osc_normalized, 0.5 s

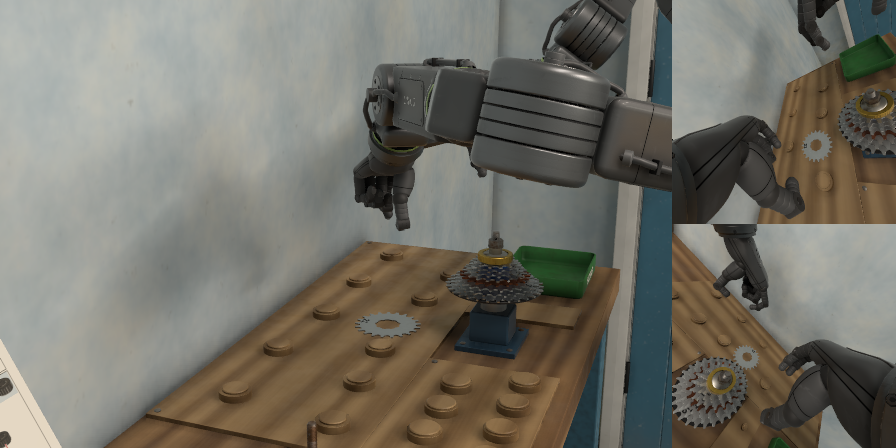R 414 -53 219, 0 0 -100, 99 11 0, 53, tips 13 6 105, 20 71 105, 5 72 105, -8 34 55, -18 33 50. L 517 106 174, -1 0 -100, -58 82 1, 27, tips 13 -12 91, 13 -67 92, 5 -37 63, -8 -34 55, -18 -32 50. Base. Camera 155 1147 498, 37 -88 -28, -92 -39 -1

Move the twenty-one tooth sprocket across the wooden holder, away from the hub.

[0.002, -0.004, 0.002, 0.000, 0.000, 0.000, -0.24, 0.000, -0.012, 0.000, 0.000, -0.006, -0.001, 0.000, 0.001, 0.000, 0.000, 0.000, 0.003, -0.003, 0.000, -0.001, 0.132, -0.264, -0.412, 0.004, 0.004, -0.167, 0.59, 0.006, -0.061, -0.006, 0.011, 0.058, -0.017, 0.000, 0.000, -0.015, 0.001, 0.000, -0.008, -0.002, -0.002, -0.007, 0.000, 0.000, 0.000]
